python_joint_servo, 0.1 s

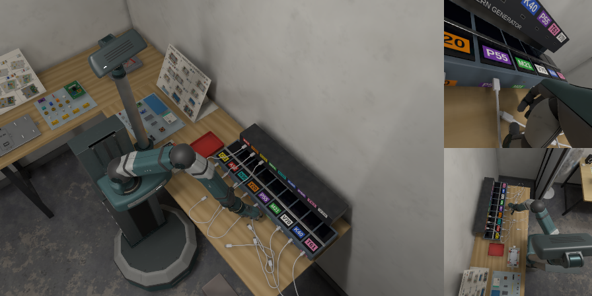R joints -42 54 104 -15 0, 481 396 21, 0 0 -100, 75 66 0, 13, tips 17 27 106, 18 66 108, 7 43 74. Torso joints 711. Base. Camera 997 -148 1703, -46 34 -82, 63 77 -3
arm.servo_j([-0.729, 0.940, 1.818, -0.264, 0.002])
arm.gripper.move(0.013)
arm.move_thumb(0.017, 0.027, 0.106)
arm.move_index(0.018, 0.066, 0.108)
arm.move_middle(0.007, 0.043, 0.074)
torso.move(0.711)
base.move(0.000, 0.000, 0.000)

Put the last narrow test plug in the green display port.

arm.servo_j([-0.732, 0.979, 1.789, -0.274, 0.004])
arm.gripper.move(0.009)
arm.move_thumb(0.017, 0.031, 0.105)
arm.move_index(0.018, 0.063, 0.107)
arm.move_middle(0.007, 0.043, 0.073)
